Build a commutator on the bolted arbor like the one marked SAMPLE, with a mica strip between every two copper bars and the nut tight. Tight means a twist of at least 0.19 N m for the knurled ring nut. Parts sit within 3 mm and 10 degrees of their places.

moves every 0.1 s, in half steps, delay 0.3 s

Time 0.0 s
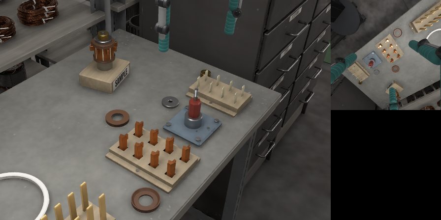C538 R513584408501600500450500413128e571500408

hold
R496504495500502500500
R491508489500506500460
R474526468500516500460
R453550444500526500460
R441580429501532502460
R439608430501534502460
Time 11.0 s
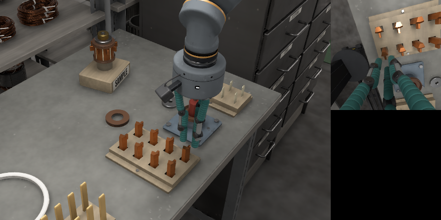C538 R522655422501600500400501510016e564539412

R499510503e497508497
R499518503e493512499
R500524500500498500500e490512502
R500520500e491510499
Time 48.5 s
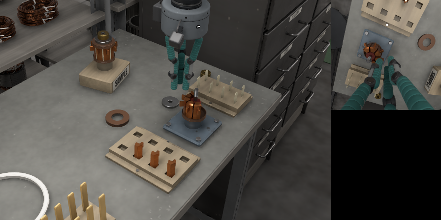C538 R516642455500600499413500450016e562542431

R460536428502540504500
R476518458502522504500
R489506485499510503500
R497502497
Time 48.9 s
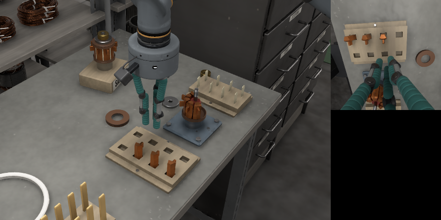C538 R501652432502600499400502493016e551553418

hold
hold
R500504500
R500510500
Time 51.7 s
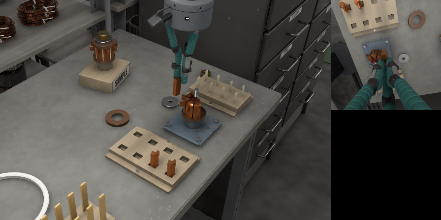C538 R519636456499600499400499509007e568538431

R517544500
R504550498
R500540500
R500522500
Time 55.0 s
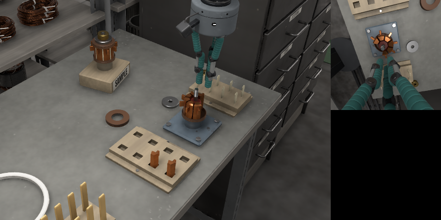C538 R530639457499600499400500508013e573535431

R425568384
R430578392
R437572405
R457550431
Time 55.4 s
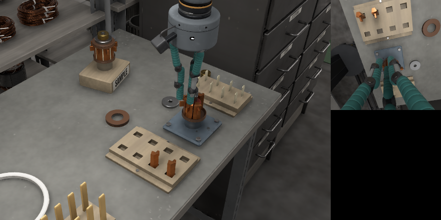C538 R519640439501600499400501509016e567537421

R474528459
R489510483
hold
hold
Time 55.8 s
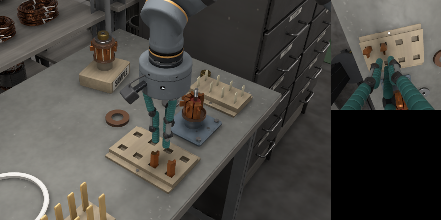C538 R506655418502600500400502509016e555548410

hold
R498504501
R498510501
R500518500
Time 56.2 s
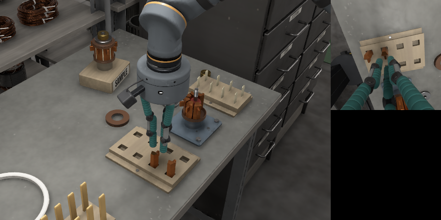C538 R505655417501600500400501509016e554549409

R501524502
R500520500
R500512500499500503484
R500506500
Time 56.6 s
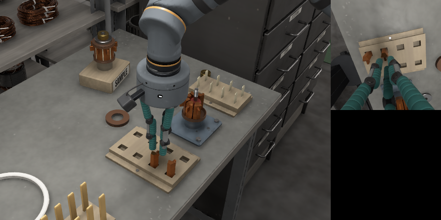C538 R505658417501600500400501509016e554550409

hold
hold
hold
hold
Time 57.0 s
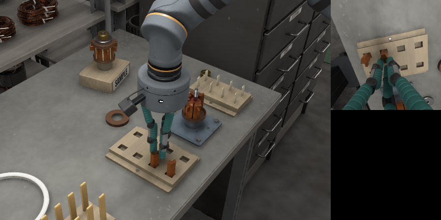C538 R505661417500600499400500509008e553551410

R500498500
R500490500
R500480500
R508458503499504498500
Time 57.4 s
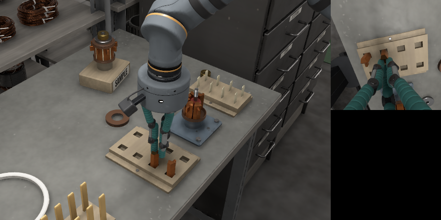C538 R505661417500600499400500509007e553551410

R521440509499510498500
R550442523500522500500
R579458539500536500500
R600478550499548498500
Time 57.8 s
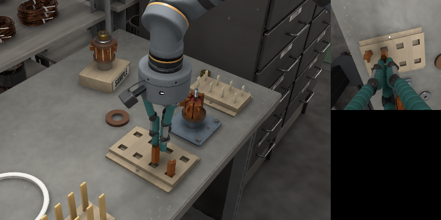C538 R506654418500600499401500511007e555549409

R611494560500554496500
R602502575500556496500
R586502590500556496500
R558504599501550497500
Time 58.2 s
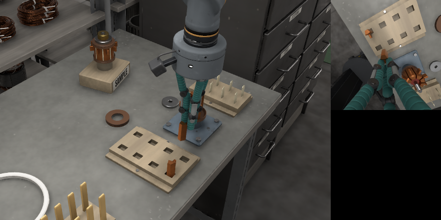C538 R524646427499600499408499539007e568537412

R531508597501540497500
R511510569501526497500
R502506536500512500500
R499502513
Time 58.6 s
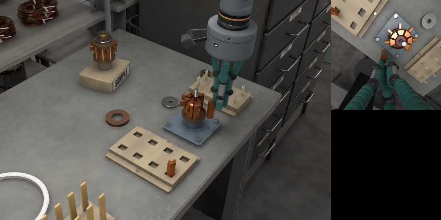C538 R539647443499600499427500568007e577533421

hold
hold
R497500499500502500500
R495500498500504500500
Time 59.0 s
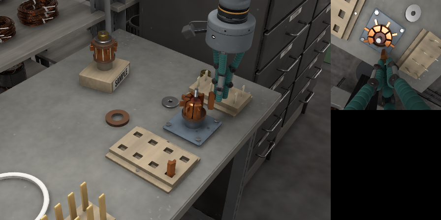C538 R540648453500600499436501577007e576535428

R490500497
R484500498
R481502497501500502500
R484506498
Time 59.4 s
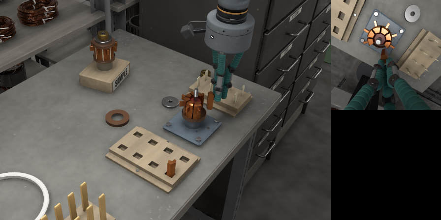C538 R540648453500600499437501578007e576535427

R490510497
R496512500
R498512501
R500508500500500500515
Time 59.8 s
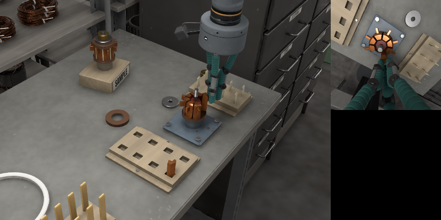C538 R536649453500600500437500578007e574536427

R500504500500500500506
hold
hold
hold
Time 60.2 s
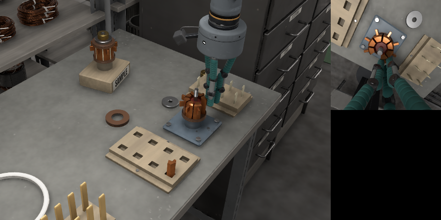C538 R536651453500600500437500578009e572537428

hold
R502498499
R504492500
R504476500
R501462497
R498458484500494500500
